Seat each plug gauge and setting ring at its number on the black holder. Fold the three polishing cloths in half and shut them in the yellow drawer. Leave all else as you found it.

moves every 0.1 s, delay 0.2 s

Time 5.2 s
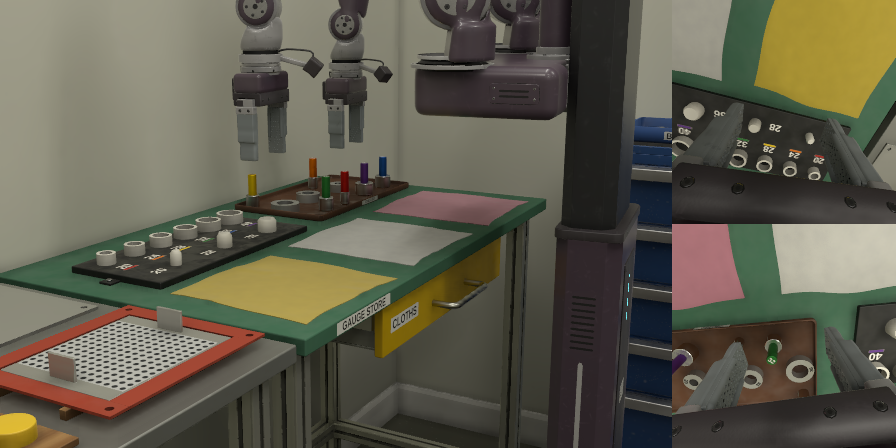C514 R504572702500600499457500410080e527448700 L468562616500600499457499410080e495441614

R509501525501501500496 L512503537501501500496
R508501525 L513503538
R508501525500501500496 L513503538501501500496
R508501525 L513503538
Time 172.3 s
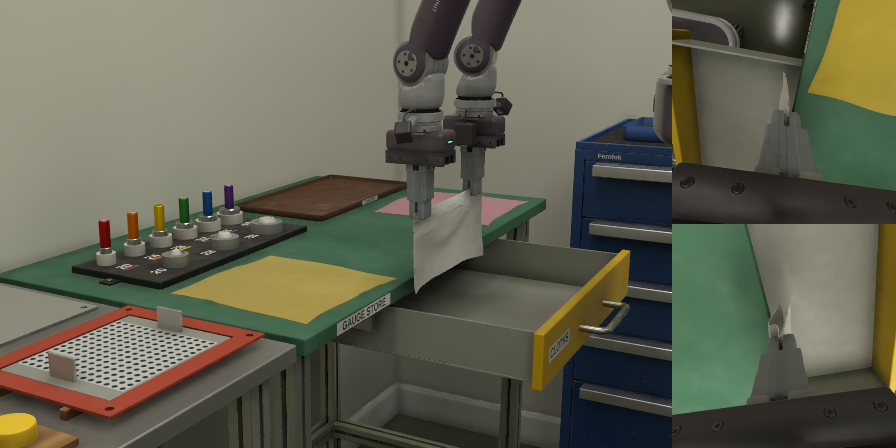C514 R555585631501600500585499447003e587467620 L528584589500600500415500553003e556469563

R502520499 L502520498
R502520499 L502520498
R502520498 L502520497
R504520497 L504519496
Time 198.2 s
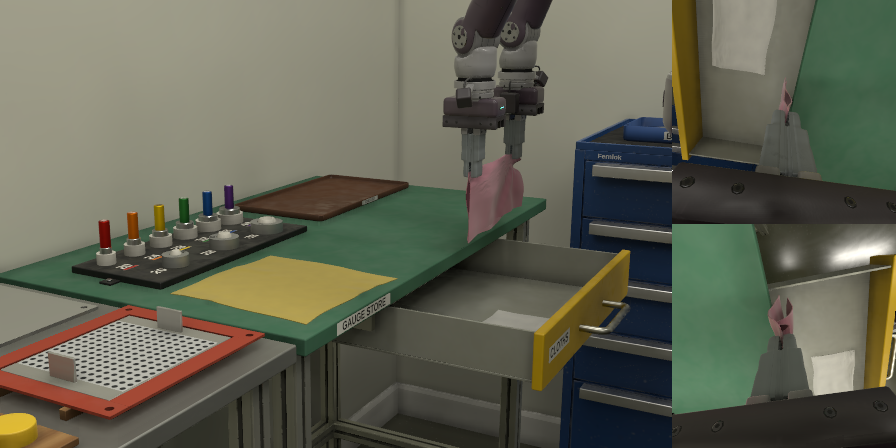C514 R582575675501600500586499449003e610458653 L554574633500600501414499551002e579468591

hold
hold
hold
hold
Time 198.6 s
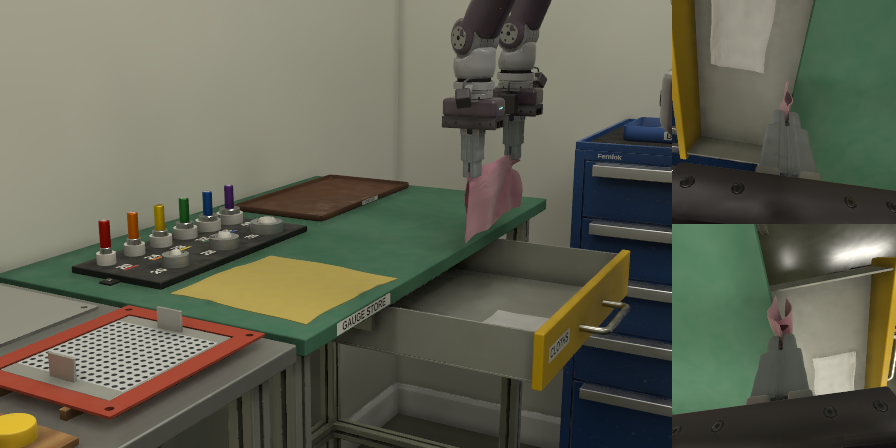C514 R582575677501600500586499449003e610458653 L554574634500600500414500551002e579467591

hold
hold
hold
hold
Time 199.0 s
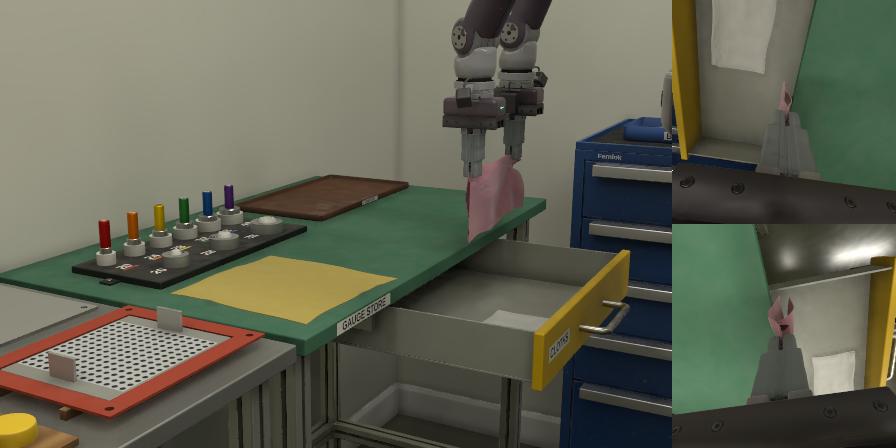C514 R582575676501600500586499449003e610458653 L554574634500600500414500551002e579467591

hold
hold
hold
hold
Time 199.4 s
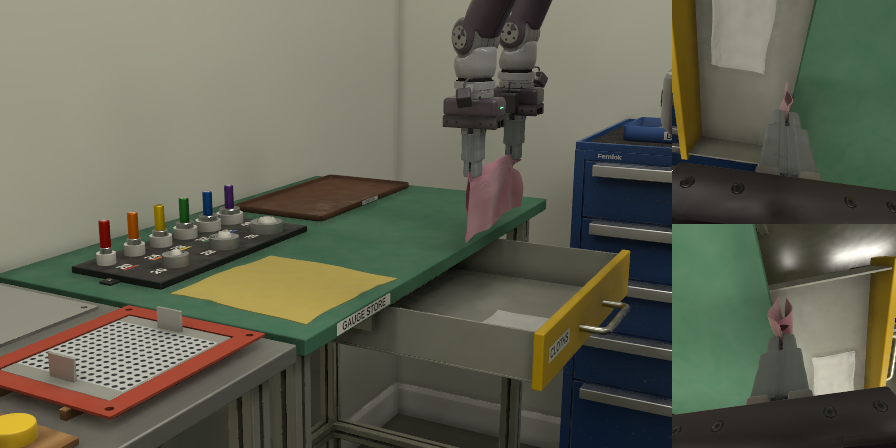C514 R582575676501600500586499449003e610458653 L554574634500600501414499551002e579467591

hold
hold
hold
R500500498 L501500498
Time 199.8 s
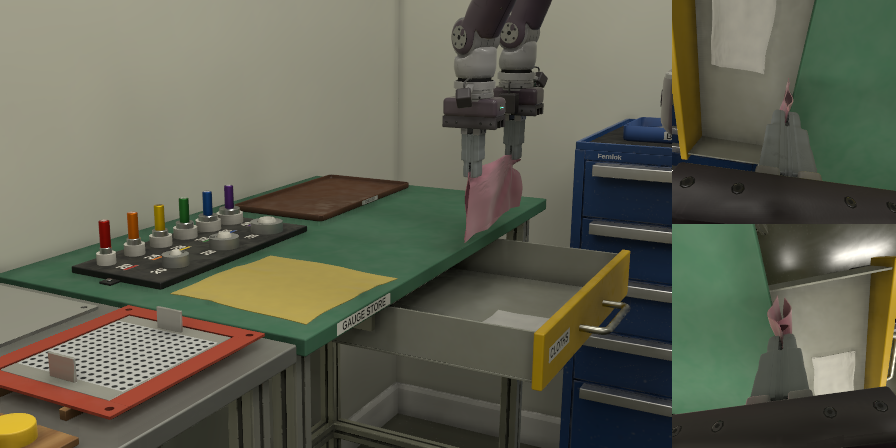C514 R582575676501600500586499449003e610458653 L554574634500600501414500551002e579467591

R500501498 L500502498
R500504497 L500504497
R500506496 L500506496
R500508495 L500508495
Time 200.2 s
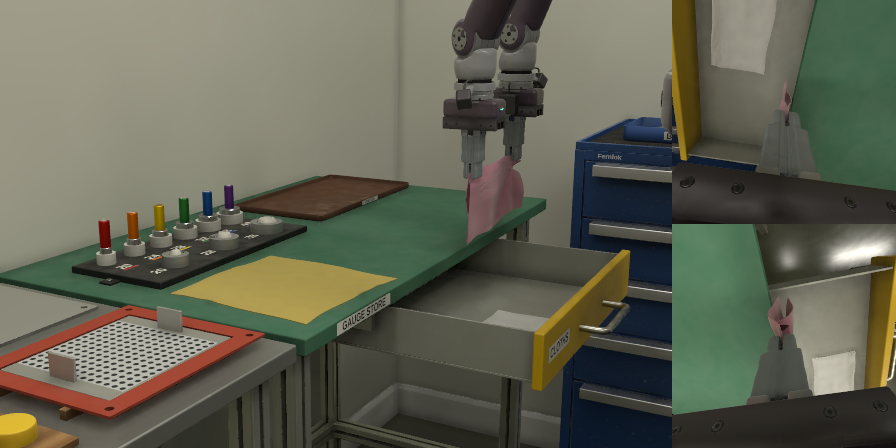C514 R582577676501600499586499449003e610459653 L554576633500600501414500551002e579468592

R500510495 L500511494
R500512495 L500513494
R500514494 L499514495
R499516495 L499516495
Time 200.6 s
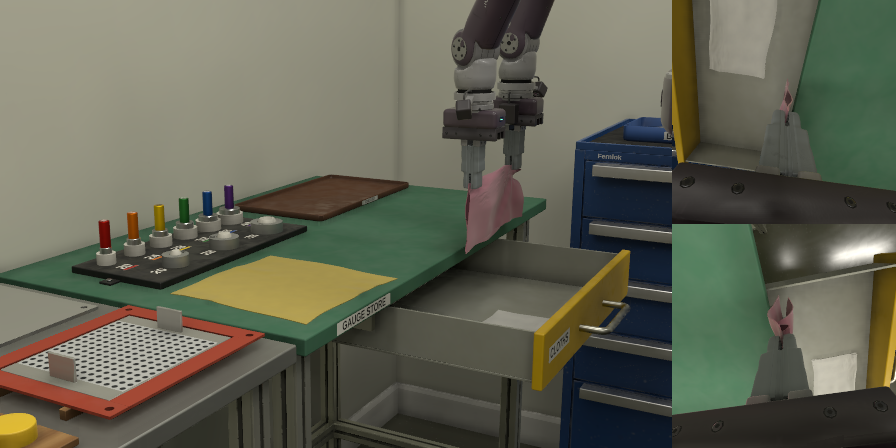C514 R581582674501600499586499449003e608462654 L554581632500600500414500551002e578471592

R499518496 L500518496
R499519498 L500519498500501500500
R500519499501501501500 L500519499
R500520500 L500520499
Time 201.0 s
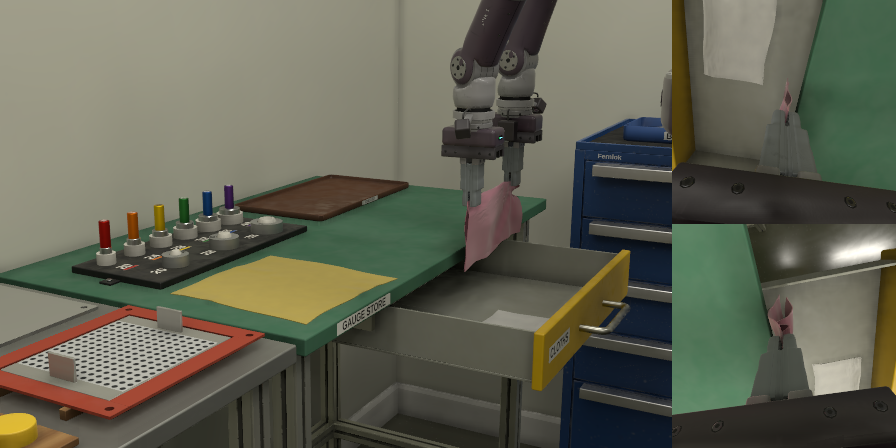C514 R581590673501600499586499449003e605469655 L554589631500600500414500551002e577477593

R500520500 L500520499
R501520498 L501519498
R502519497 L502519497
R507517495 L506518495
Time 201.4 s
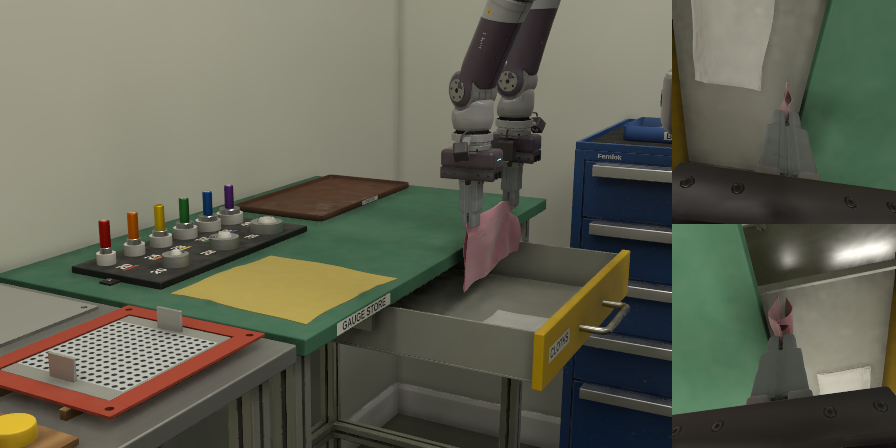C514 R581599673500600500586500448003e603477656 L553598631500600500414500551002e576485595

R511514494 L510515493
R514514492 L513513491
R514513491 L515512491
R514512491 L515512490
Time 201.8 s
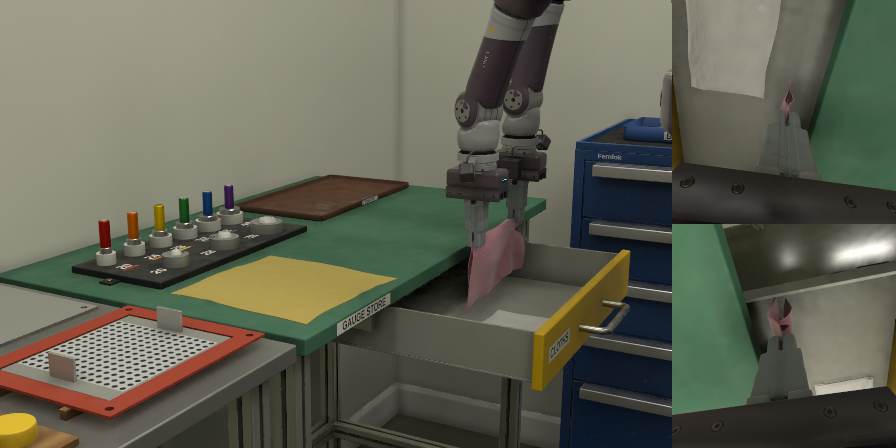C514 R585608670500600500586500448003e602482657 L558606628500600500414500551002e577489596

R514513491 L514512490
R514513491 L514512491
R514513491 L514513490
R515513491 L514513490
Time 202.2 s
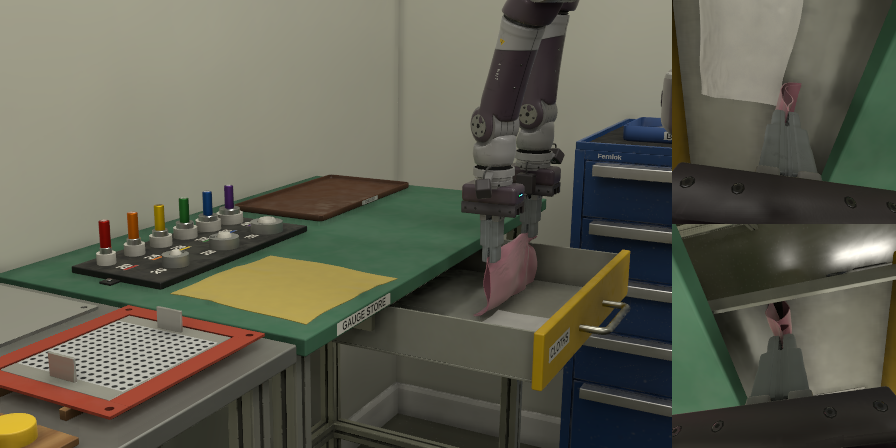C514 R591613667500600500586500448003e602487658 L563611625500600500414500551002e579492597

R514512491 L514512491
R514513491 L514512491
R514513491 L514512490
R514512491 L514512490
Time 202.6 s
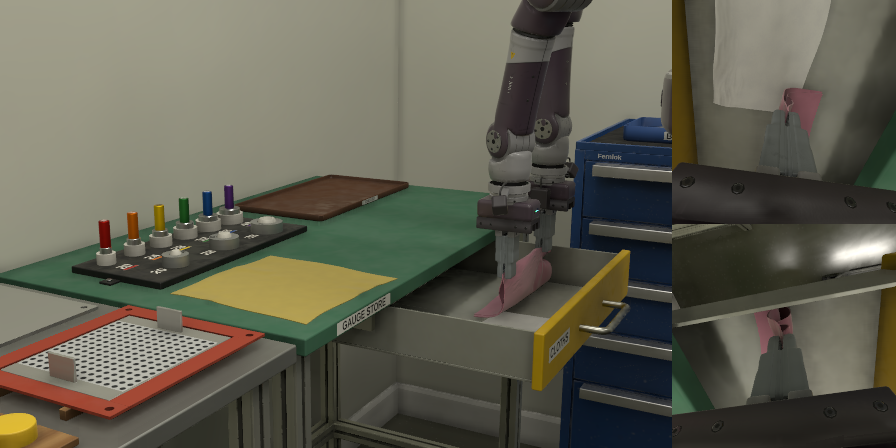C514 R597619663500600500586500448003e602492659 L570617621500600500414500551002e582496597

R515512491 L513512491
R514512492 L513512490
R513512492 L513512491
R512511492 L512511492500500501500
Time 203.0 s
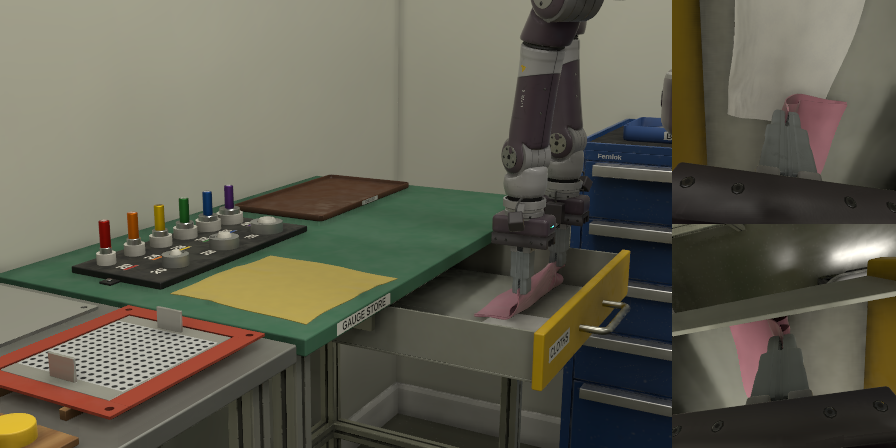C514 R604626659500600500586500448003e603497660 L576624617500600501414500552002e584499598

R511510493 L511510492
R510509494 L510508492
R509508494 L509507493
R507506495 L507506494
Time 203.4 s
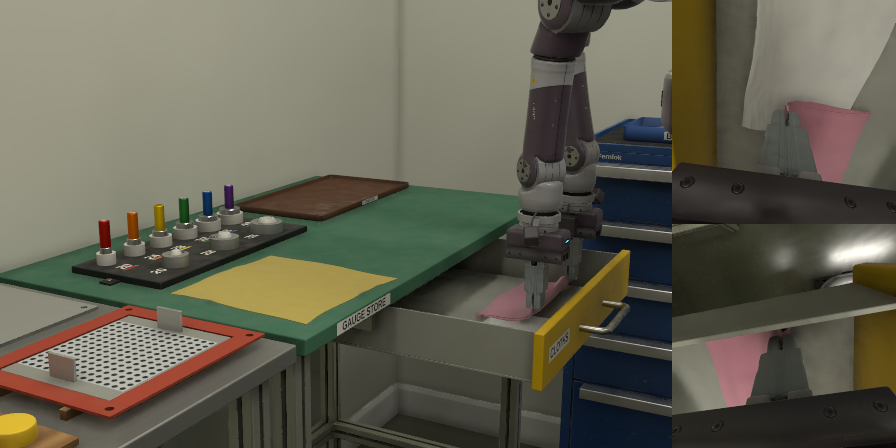C514 R608630657500600500586500448003e604503660 L580628615500600500414499552002e587503599

R506504496 L505505495
R505503497 L504503496
R503501498 L503501497
hold
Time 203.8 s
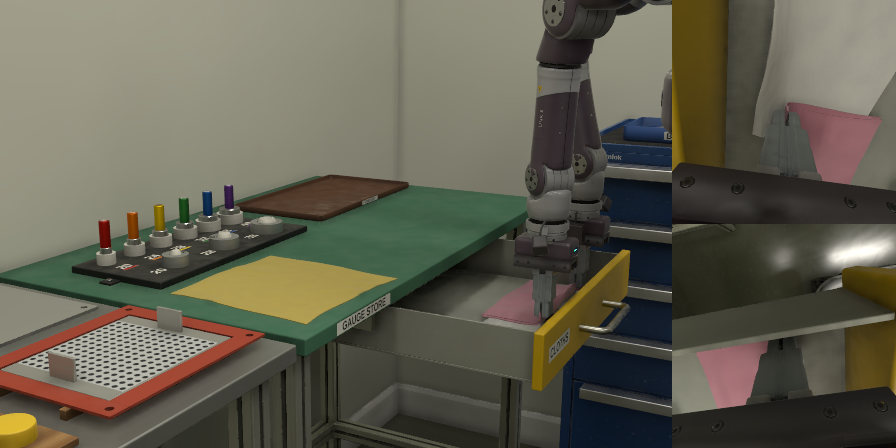C514 R610633655500600500586500448003e604505660 L583631613500600501414499552002e589505599

hold
hold
R504500497 L503500497
R507500496500500500515 L506500495499500500516
R505500497 L505500496
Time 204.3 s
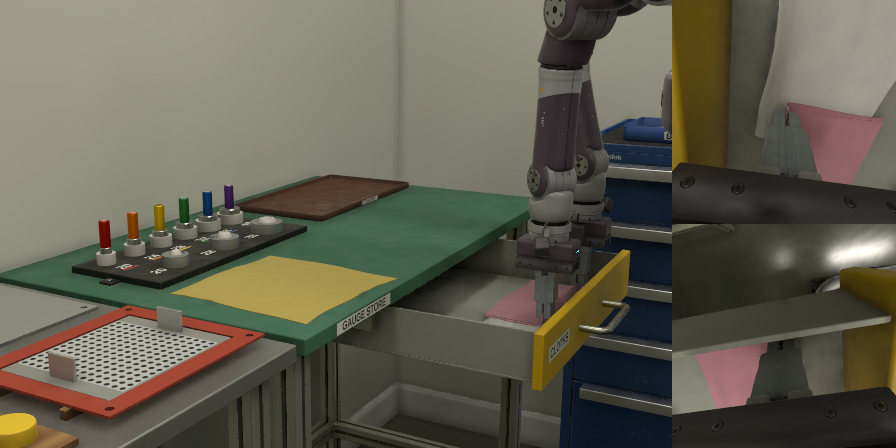C514 R611633655500600500586500449003e605506660 L584631613500600500414500552002e589505599

hold
R500499499
R501499499 L500499499
R504500497 L503500497
